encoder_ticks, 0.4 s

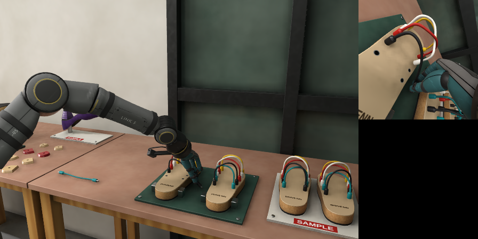R joints 12 43 -28 81 47 25 -63, 564 -306 37, -4 -29 -96, 99 -12 0, 0, tips 13 34 106, 13 47 106, 5 36 63. Torso joints 428. Base. Camera -231 -589 454, 89 38 -26, 39 -92 -1
2189,2533,1726,2972,2585,2331,1330,0,13,34,106,13,47,106,5,36,63,428,0,0,2048

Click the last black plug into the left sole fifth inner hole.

2198,2521,1718,2953,2588,2384,1365,0,14,60,96,17,25,97,5,36,60,428,0,0,2048
